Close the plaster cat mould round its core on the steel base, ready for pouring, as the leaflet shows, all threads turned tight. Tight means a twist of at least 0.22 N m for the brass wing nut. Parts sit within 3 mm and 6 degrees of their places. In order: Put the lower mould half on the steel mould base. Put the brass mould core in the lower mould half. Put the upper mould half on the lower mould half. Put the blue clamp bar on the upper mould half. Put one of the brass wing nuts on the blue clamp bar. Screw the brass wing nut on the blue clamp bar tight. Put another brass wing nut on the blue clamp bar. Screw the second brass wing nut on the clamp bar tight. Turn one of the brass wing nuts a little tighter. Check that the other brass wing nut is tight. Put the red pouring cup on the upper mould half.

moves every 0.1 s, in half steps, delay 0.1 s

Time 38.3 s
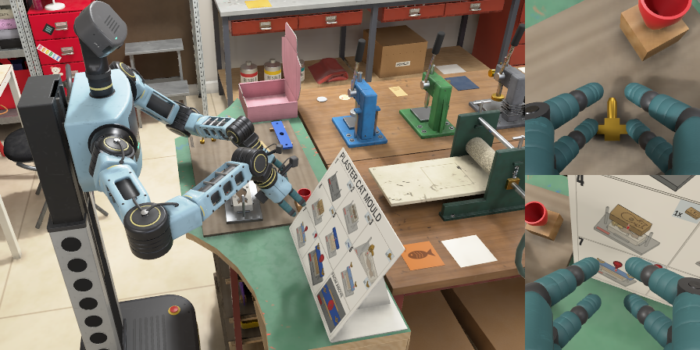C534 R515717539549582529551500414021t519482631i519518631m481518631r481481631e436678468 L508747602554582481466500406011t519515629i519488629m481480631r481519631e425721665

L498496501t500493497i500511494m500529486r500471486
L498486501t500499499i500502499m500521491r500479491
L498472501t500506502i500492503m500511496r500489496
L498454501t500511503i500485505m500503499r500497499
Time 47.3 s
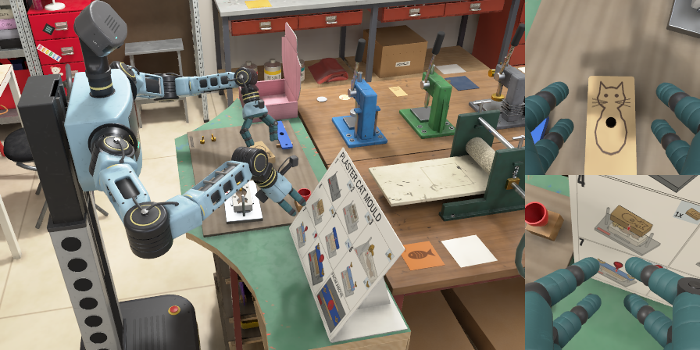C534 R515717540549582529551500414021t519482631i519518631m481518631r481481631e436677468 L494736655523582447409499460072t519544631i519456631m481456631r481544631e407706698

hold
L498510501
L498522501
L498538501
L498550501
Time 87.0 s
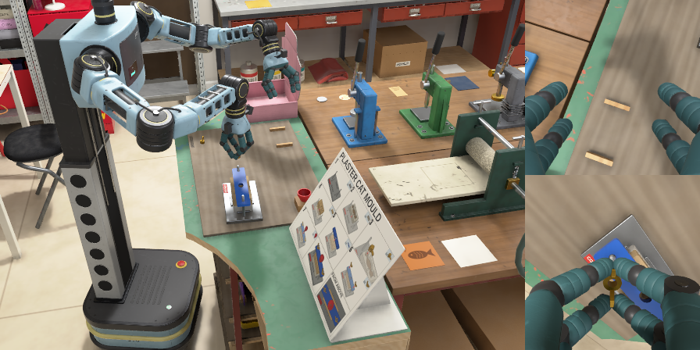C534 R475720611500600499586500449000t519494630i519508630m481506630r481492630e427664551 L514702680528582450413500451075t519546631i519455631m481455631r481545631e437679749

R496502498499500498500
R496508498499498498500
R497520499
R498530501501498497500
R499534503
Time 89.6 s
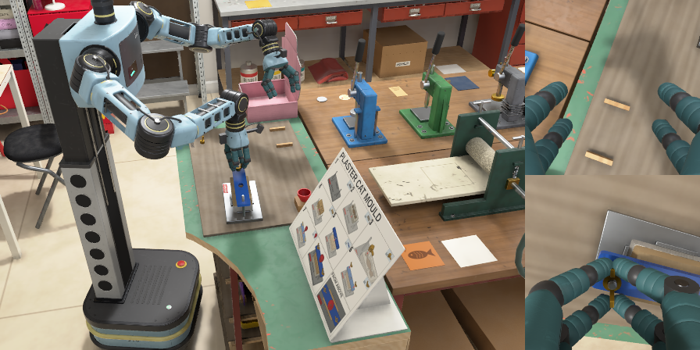C534 R475732611500600498533498406000t519493630i519507630m481506630r481492630e426671553 L514702681528582450413500451075t519546631i519455631m481455631r481545631e437679749

Rt500496500i500505500m500504500r500495500
Rt500494500i500508500m500508500r500493500
Rt500493500i500506500
Rt500496501i500503501r500497501
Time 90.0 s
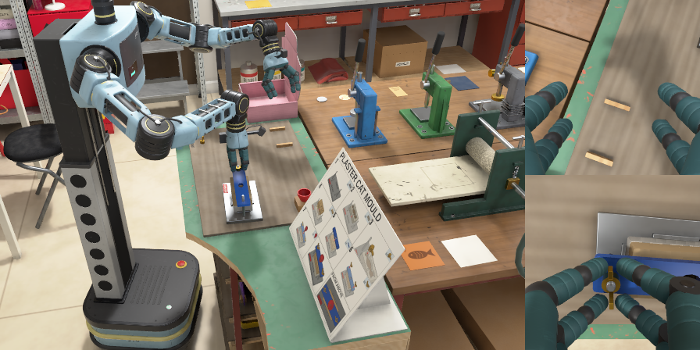C534 R475732610500600498522498402008t519488630i519512630m481511631r481487630e426671553 L514702680528582450413500451075t519546631i519455631m481455631r481545631e437679749

R497496499i500501501
R497482499
R498468497501498494500t500505500i500496500m500496500r500505500
R500462493505488479500t500506500
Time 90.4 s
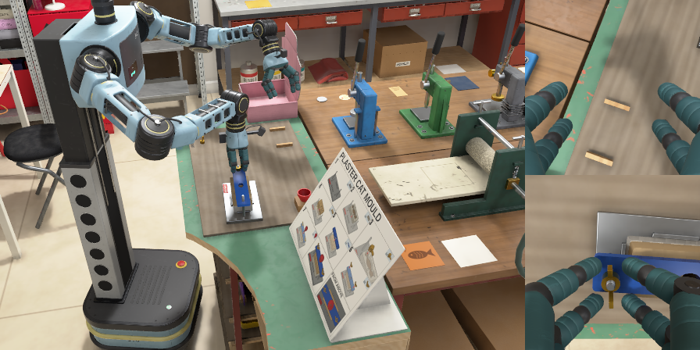C534 R475732610500600498521498402016t519484631i519516631m481516631r481484631e425671553 L514702680528582450413500451075t519546631i519455631m481455631r481545631e437679749

R503464486513478462500t500506500i500495500r500505500
R504470478519468446500t500506500i500496500m500496500r500505500
R505476472525462437500t500506500i500496500m500496500r500505500
R505486472527460438500t500505500i500496500m500496500r500505500
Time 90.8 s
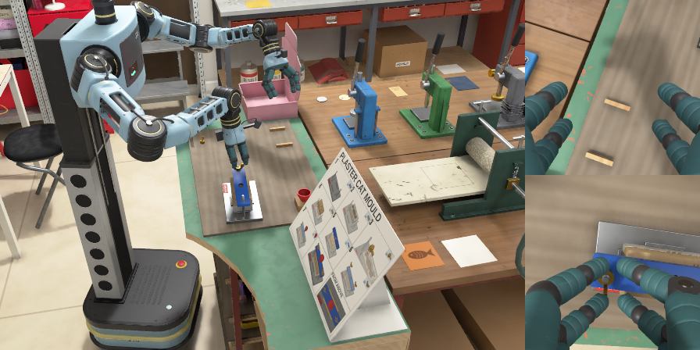C534 R476726609516599504530499405004t519491631i519511631m481512631r481489631e420669546 L514702680528582450413500451075t519546631i519455631m481455631r481545631e437679749

R506496477528462442500i500496501m500496501r500505500
R503512483521472456500i500495500m500496500
R497526492t500502499i500497499m500497500r500501499
R478524510t500505498i500494497m500495498r500506497
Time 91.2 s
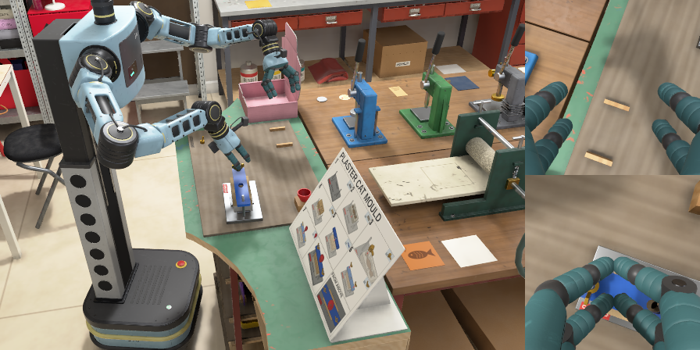C534 R478725605542588523548500412000t519494632i519508632m481508632r481494632e405666536 L514702680528582450413500451075t519546631i519455631m481455631r481545631e437679749

R460516530
R457508551
R468502566r500506498
R494502569t500504498
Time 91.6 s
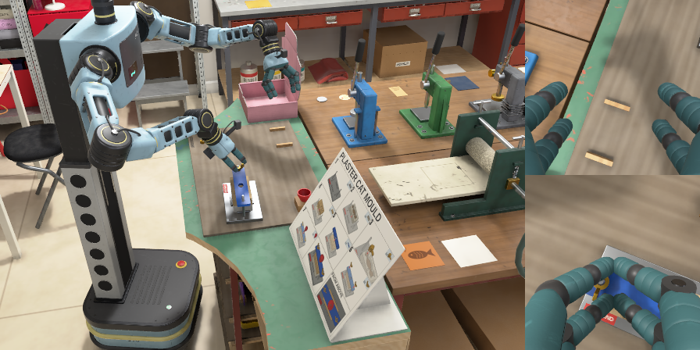C534 R474728609546585526550499414000t519495632i519508631m481508631r481496630e402669536 L514702680528582450413500451075t519546631i519455631m481455631r481545631e437679749

R522500560r500504498
R547500536t500503498r500503498
R561498507
R561498473m500496498r500504498
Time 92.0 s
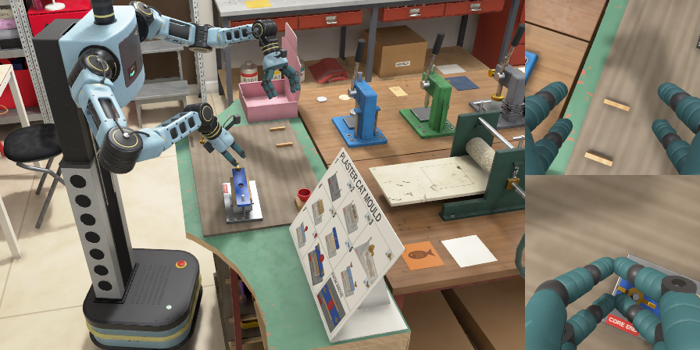C534 R475729617546585526550500414000t519495631i519508631m481508631r481495631e408672540 L514702680528582450413500451075t519546631i519455631m481455631r481545631e437679749

R548498446i500495498
R526500431
R495502429m500500499
R464502447i500496498r500506498 L496498498
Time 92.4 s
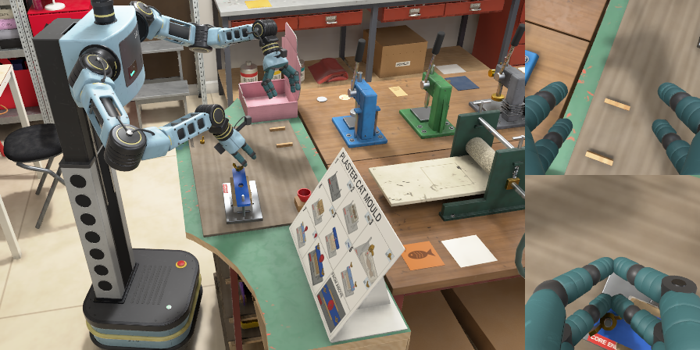C534 R483729611546585526550500414000t519495631i519507631m481506630r481493631e407670538 L514702681528582450413500451075t519546631i519455631m481455631r481545631e437679749

R441500475t500503499m500498499
R434502509
R438502537500498500500r500504498
R460502559t500502498i500496498r500503498
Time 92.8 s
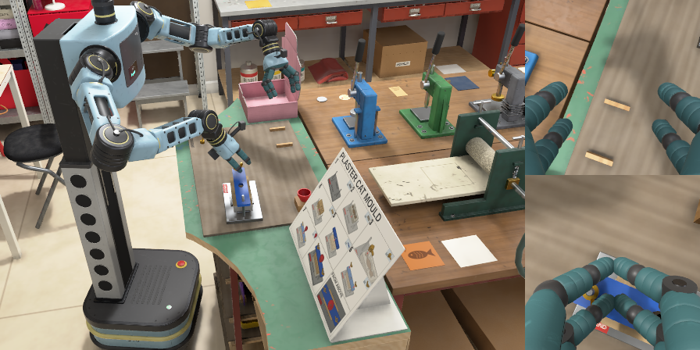C534 R477728607546585526550500414000t519495631i519508631m481508630r481496631e402668535 L514702680528582450413500451075t519546631i519455631m481455631r481545631e437679749

R485500571
R517500564r500502499
R541500545m500496498
R557498512r500502499
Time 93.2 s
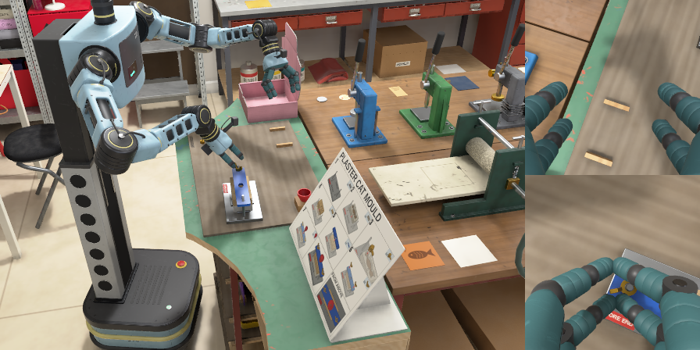C534 R473729615546585526551500414000t519494630i519507631m481509631r481496630e405672538 L514702680528582450413500451075t519546631i519455631m481455631r481545631e437679749

R561498480
R551498451
R531500432
R500502430m500502501
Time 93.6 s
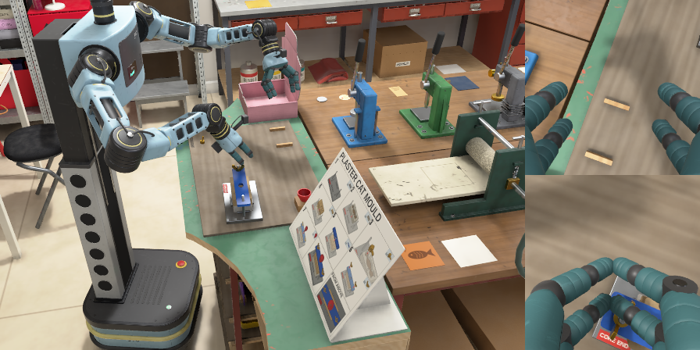C534 R481729616546585527551500414000t519494630i519507631m481504628r481492631e409672541 L513702681528582450413500451075t519546631i519455631m481455631r481545631e437679749

R471500440i500497498
R445498470
R436500498
R439502532m500499500
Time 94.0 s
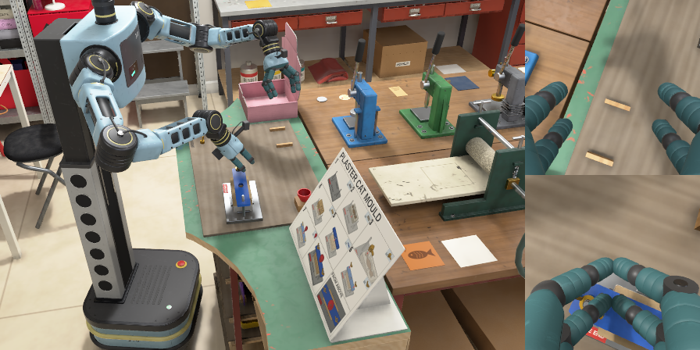C534 R479729606546585527551500414000t519494630i519507630m481508630r481495630e402668535 L514702681528582450413500451075t519546631i519455631m481455631r481545631e437679749

R454504556i500497499m500497499e515514511
R480502570
R510500568r500501499
R537498547
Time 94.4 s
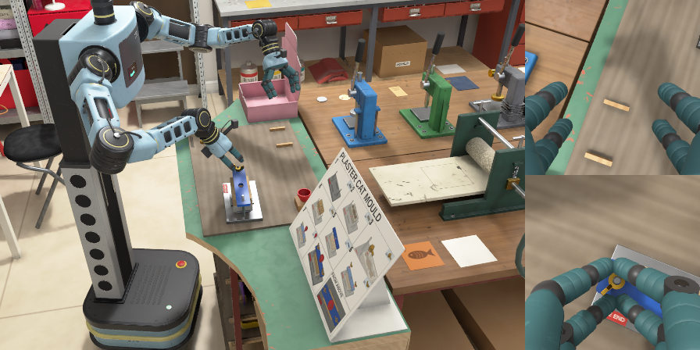C534 R473729612546585527551500414000t519494630i519508630m481509630r481496630e403670537 L514702680528582450413500451075t519546631i519455631m481455631r481545631e437679749

R555498520
R560498485
R555498457
R535500437
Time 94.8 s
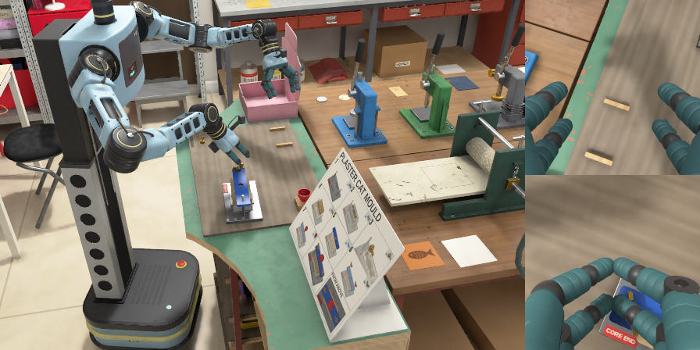C534 R480729617545585527551500414000t519495630i519508630m481504628r481493631e410672541 L513702680528582450413500451075t519546631i519455631m481455631r481545631e437679749

R509502428m500502501r500505498
R474502438
R450498462
R437500493m500499500r500506498
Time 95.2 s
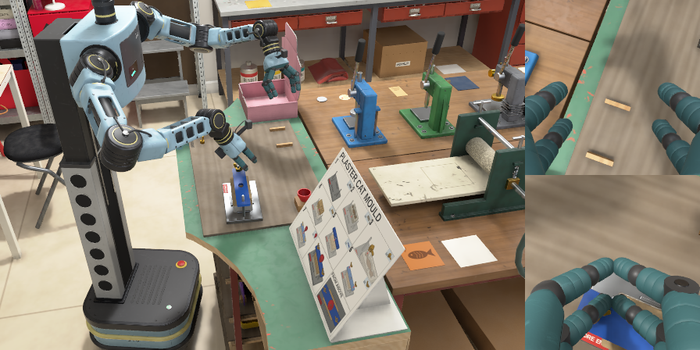C534 R483729609546585527551500414000t519495630i519508630m481506629r481491631e406670538 L514702681528582450413500451075t519546631i519455631m481455631r481545631e437679749

R434502521
R450504551r500503499
R471502568
R505500567
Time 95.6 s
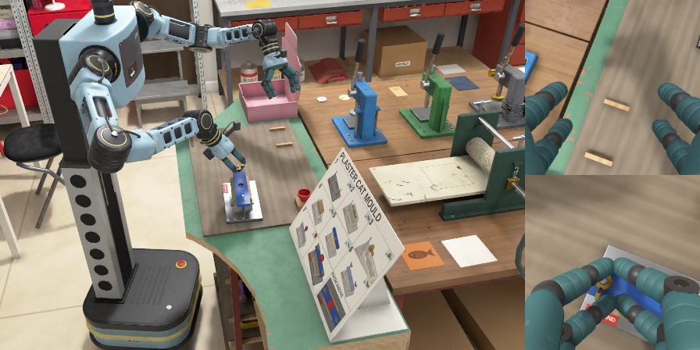C534 R474729609546585527551500414000t519495630i519508630m481509631r481496630e401669536 L513702680528582450413500451075t519546631i519455631m481455631r481545631e437679749

R530498555
R551498525
R563498496
R556500462m500498499
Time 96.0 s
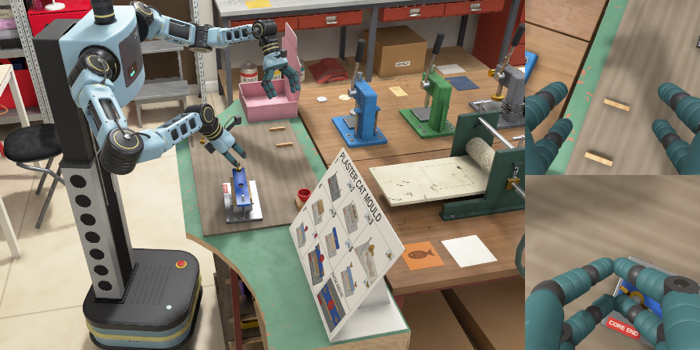C534 R476729618546585527551500414000t519495630i519508630m481507630r481495630e408673540 L513702680528582450413500451075t519546631i519455631m481455631r481545631e437679749

R542500437
R513502428r500504498
R484502434
R455500458r500504498
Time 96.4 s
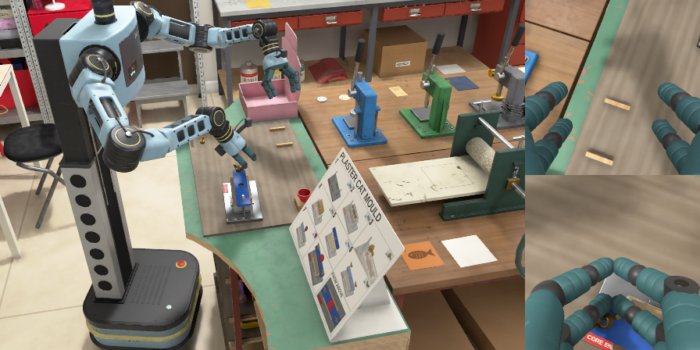C534 R483730611545585527551500414000t519495630i519508630m481506629r481493631e408671539 L514702681528582450413500451075t519546631i519455631m481455631r481545631e437679749

R437500485
R439502517r500506498
R449502542
R469502543
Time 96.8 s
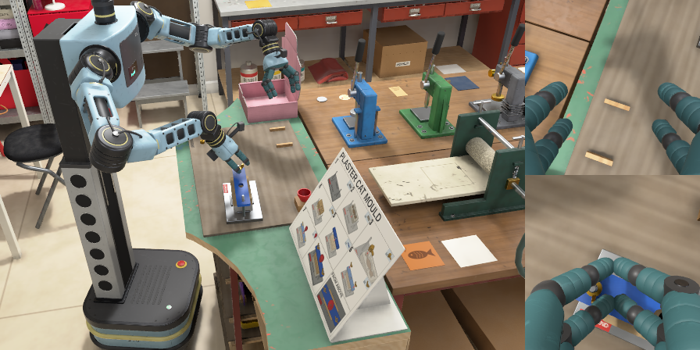C534 R475730607546585527551500414000t519495630i519508630m481509630r481496629e401669536 L513702680528582450413500451075t519546631i519455631m481455631r481545631e437679749

Rr500501500
hold
hold
R496498505r500500499
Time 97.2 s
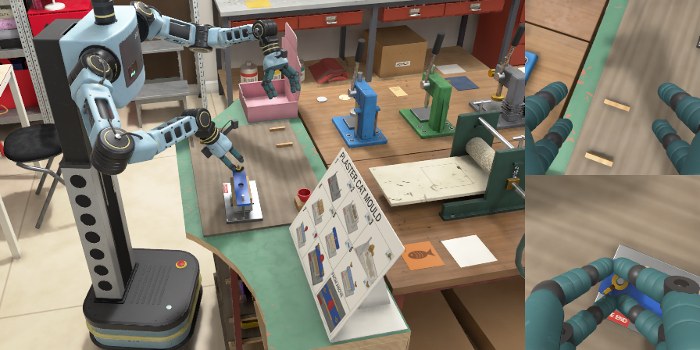C534 R473730612546585527551500414000t519495630i519508630m481510630r481497629e402671537 L514702680528582450413500451075t519546631i519455631m481455631r481545631e437679749

Rm500497499
R496496508500498500500
R486486529496490505500t500498500i500501499m500501499r500495501e523498509
R473474560492480510500t500490501i500508500m500507500r500487502
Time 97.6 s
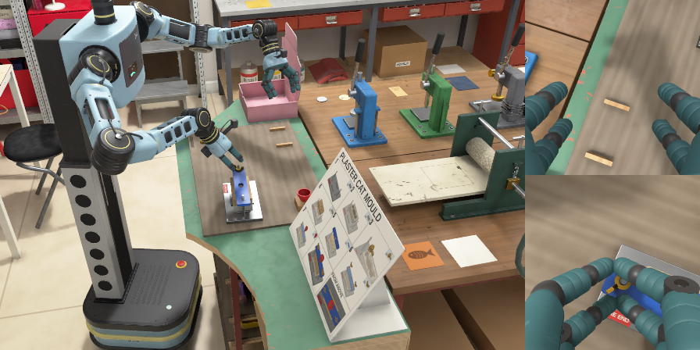C534 R472730612546585527551500414000t519494630i519508630m481510631r481497629e402671537 L514702680528582450413500451075t519546631i519455631m481455631r481545631e437679749

R458464594488468518500t500486501i500512501m500512501r500483503
R444464621483458521500i500511501m500510501r500487501
R437472638480450524500
R433484646477446523500i500502500m500501500r500498500
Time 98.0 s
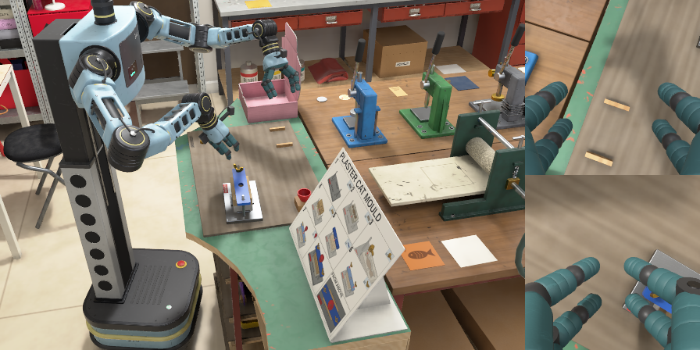C534 R466725626534590528565499424021t519481631i519519631m481520631r481481631e411672541 L514702680528582450413500451075t519546631i519455631m481455631r481545631e437679749

R431500647475446524500
R429516648473446521500m500499500
R429532648472446519500t500501500r500501500
R428546649471446518500m500499500
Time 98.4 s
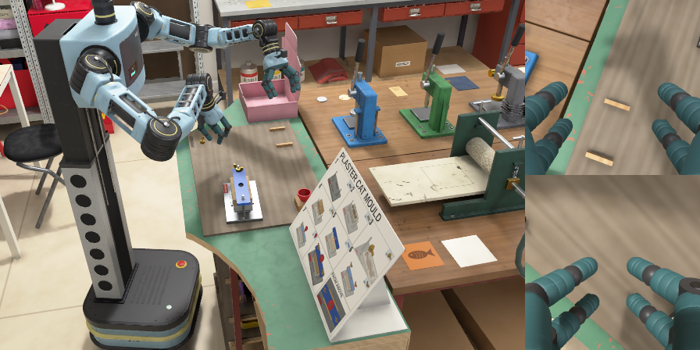C534 R455726649515596522584500445024t519480631i519520631m481520631r481480631e428676559 L514702680528582450413500451075t519546631i519455631m481455631r481545631e437679749

R428554649471446515500i500499500m500499500
R430556645471448510500m500499500r500501500
R437552631474452508500m500499500
R447544609479460505500
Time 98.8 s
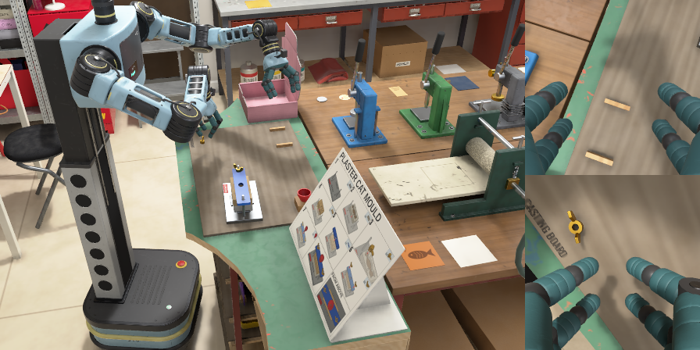C534 R443735674502600506597500474022t519481631i519519631m481519631r481481631e439679594 L514702681528582450413500451075t519546631i519455631m481455631r481545631e437679749

R462528572487474502500
R477514537
hold
hold
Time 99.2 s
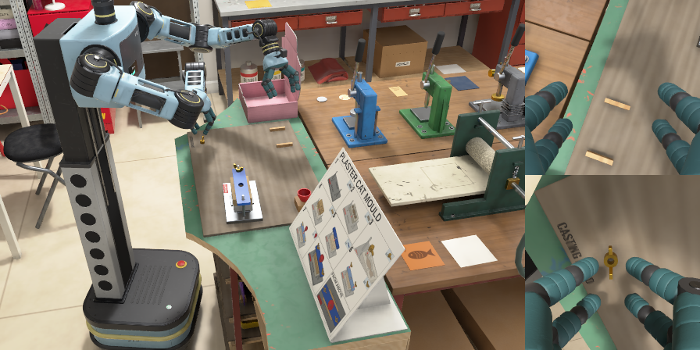C534 R439739683500600499599500485022t519481631i519519631m481519631r481481631e438679607 L514702681528582450413500451075t519546631i519455631m481455631r481545631e437679749

hold
hold
R498510501500500500500
R498522501
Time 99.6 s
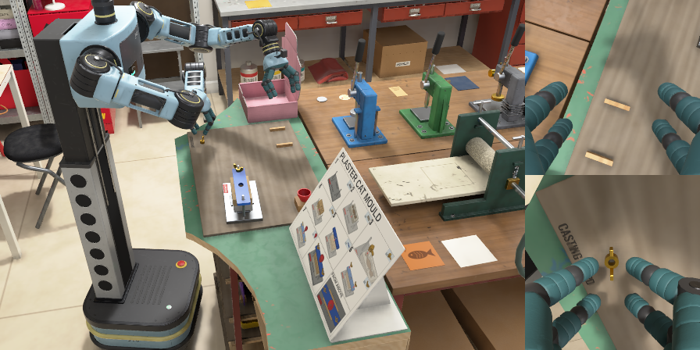C534 R439739683500600500599500486022t519481631i519519631m481519631r481481631e438679607 L514702681528582450413500451075t519546631i519455631m481455631r481545631e437679749

R497538499
R497548499
R497550499
R497542499
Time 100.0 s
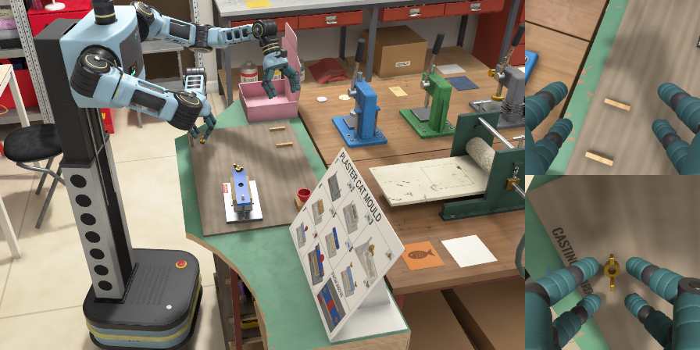C534 R439746683500600499599500486022t519481631i519519631m481519631r481481631e436682608 L514702681528582450413500451075t519546631i519455631m481455631r481545631e437679749

R498528497
hold
hold
Rt500505500i500495500m500495500r500505500
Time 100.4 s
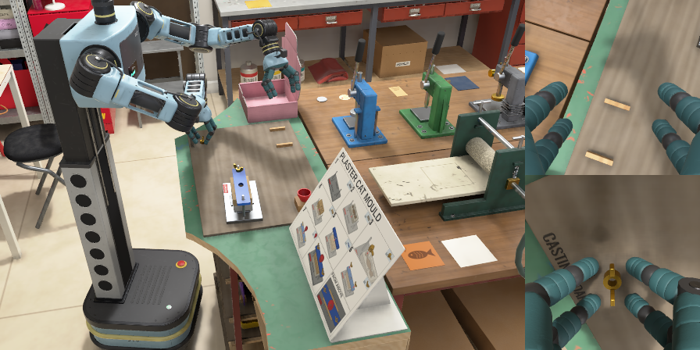C534 R439749683500600500599500486022t519481631i519519631m481519631r481481631e436683608 L514702681528582450413500451075t519546631i519455631m481455631r481545631e437679749

hold
Rt500505500i500495500m500495500r500505500
Rt500505500i500495500m500495500r500505500
Rt500505500i500495500m500495500r500505500
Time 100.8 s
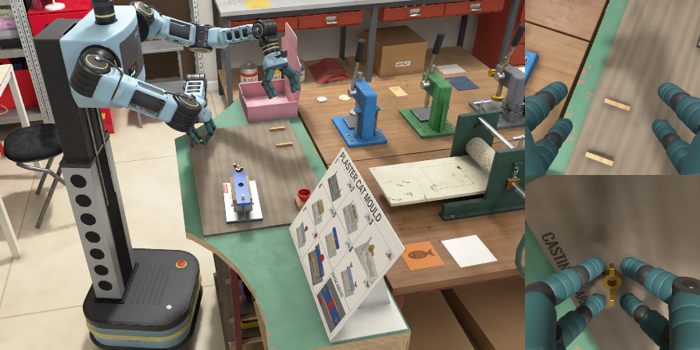C534 R439750683500600500599500486011t519486631i519514631m481514631r481486631e436683608 L514702681528582450413500451075t519546631i519455631m481455631r481545631e437679749

Rt500505500i500495500m500495500r500505500
Rt500505500i500495500m500495500r500505500
Rt500505500i500495500m500495500r500505500
Rt500502499i500498499m500498499r500502499
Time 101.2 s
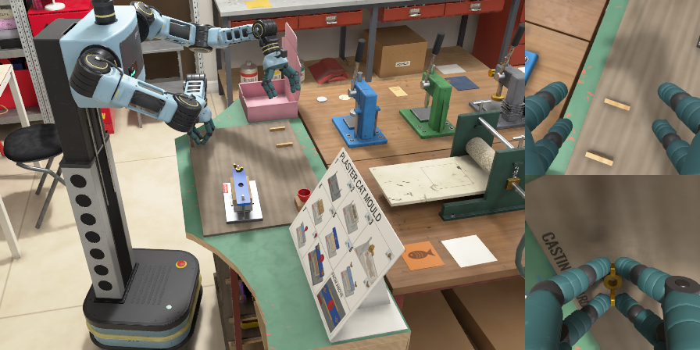C534 R439750683500600500599500486001t519492632i519509631m481509631r481491631e436683608 L514702681528582450413500451075t519546631i519455631m481455631r481545631e437679749

Rt500511494i500484492m500484492r500516492
Rt500520488i500471481m500471481r500529481
R497500499t500525483i500463472m500464472r500536472
R497498499t500524485r500535474
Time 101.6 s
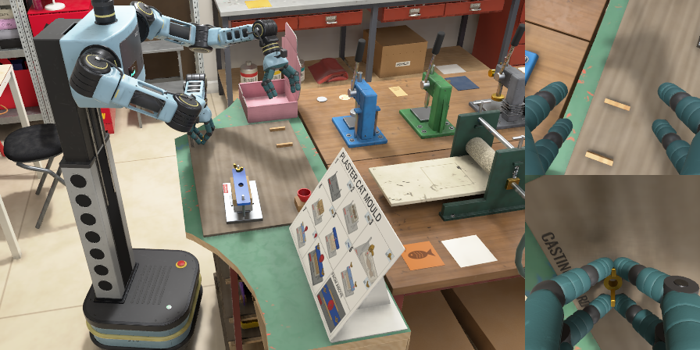C534 R439750683500600500599500486000t519494630i519508631m481507631r481493630e436683608 L514702681528582450413500451075t519546631i519455631m481455631r481545631e437679749

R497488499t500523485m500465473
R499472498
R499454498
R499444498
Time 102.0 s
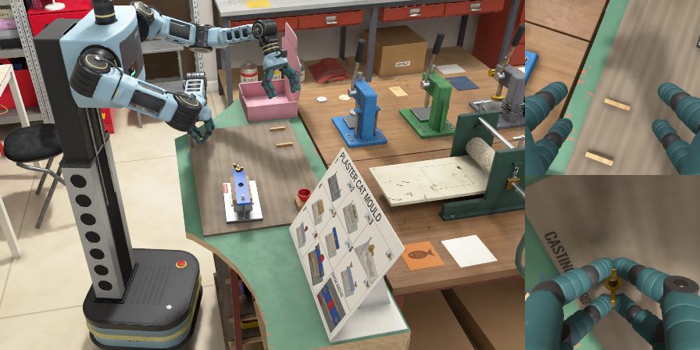C534 R439746683500600500599500486000t519494630i519508631m481507630r481493630e436682608 L514702681528582450413500451075t519546631i519455631m481455631r481545631e437679749

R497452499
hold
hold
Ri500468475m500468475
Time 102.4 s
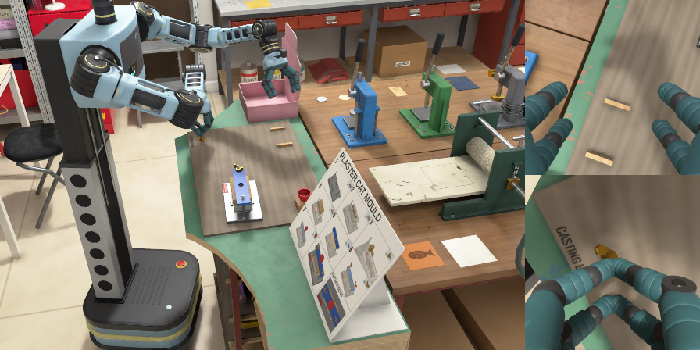C534 R439741683500600500599500486000t519497628i519505630m481504629r481496629e438680607 L514702681528582450413500451075t519546631i519455631m481455631r481545631e437679749

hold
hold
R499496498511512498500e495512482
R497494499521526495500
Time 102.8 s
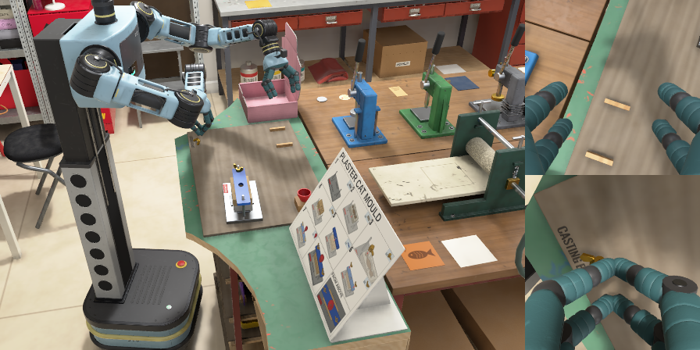C534 R438741683500600500599500485000t519497629i519506630m481505630r481496630e438679607 L514702681528582450413500451075t519546631i519455631m481455631r481545631e437679749

R496492501533546492500t500518489i500470478m500470478r500529478
R494490502541558486500t500512492i500477485m500478485r500521485
R492488503547566480500t500506497i500486492m500487492r500512492
R491486504548570474500t500499500i500496498m500497498r500503498
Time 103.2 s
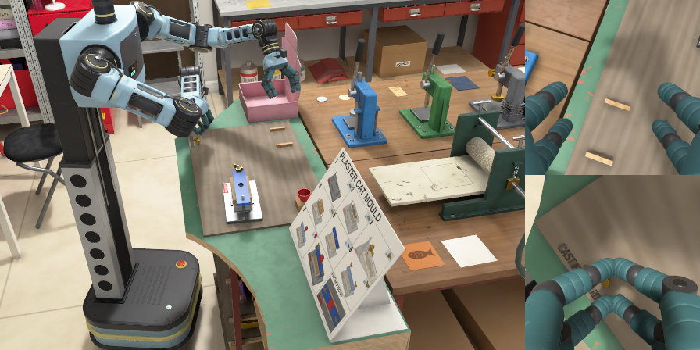C534 R438739684507599516593499463000t519496628i519506630m481505630r481495629e436683600 L514702681528582450413500451075t519546631i519455631m481455631r481545631e437679749

R489486505546572471500t500497501i500501500m500502500r500498500e466548458
R489486505543570468500t500497501e473538478
R489488505536564468500t500497501i500501501m500502501r500498501e487518499
R492490506528552471500t500498501e505496514
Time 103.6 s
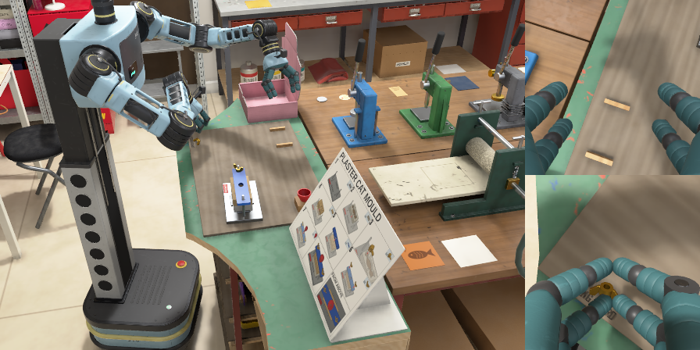C534 R438737685531590531572499431000t519493630i519508630m481507630r481492630e432689593 L514702681528582450413500451075t519546631i519455631m481455631r481545631e437679749

R493492505520536479500t500499501i500499501r500499501e510488518
Rt500501501m500499501r500501501
Ri500498500m500498501
Rt500503500i500501500m500502500r500498500
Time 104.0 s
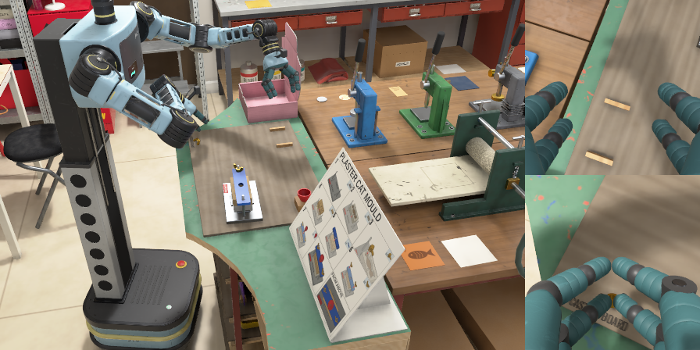C534 R438736686546582533558500418000t519492631i519507631m481508631r481492631e433689595 L514702681528582450413500451075t519546631i519455631m481455631r481545631e437679749

Rt500504497i500492496m500493496r500507496
Rt500514492i500477486m500478487r500522487
R497502499t500521486i500466475m500467476r500533477
R496512498t500516490i500473482m500475483r500525484e505492504
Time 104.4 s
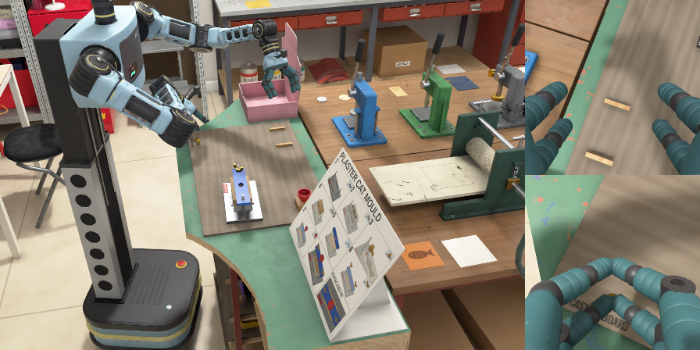C534 R438736686547582533557500418000t519494629i519505630m481505629r481494629e433688595 L514702681528582450413500451075t519546631i519455631m481455631r481545631e437679749

R492526496t500509495i500482490m500484491r500516491e512484507
R492538496t500502499i500492496m500494497r500506497e516478509
R491542494t500498501i500499499m500501500r500499500e516476513
R494538495e513478513
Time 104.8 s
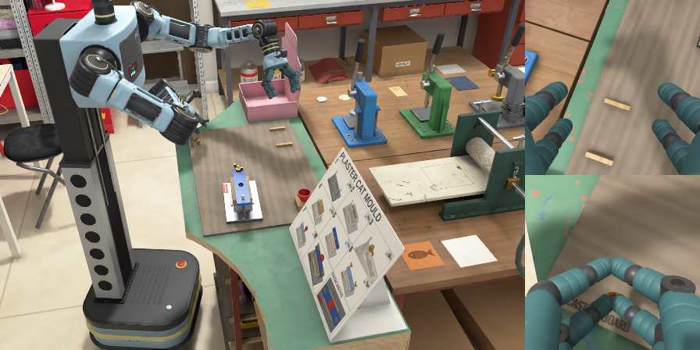C534 R437740686547582533557500418000t519493629i519505630m481506630r481494629e434687596 L514702681528582450413500451075t519546631i519455631m481455631r481545631e437679749

R497530495t500499500i500499499e512480511
R503518501e511482512
R508512504t500505497i500492496m500492496r500507496e512482514
R512506507t500514492i500478486m500479486r500521487
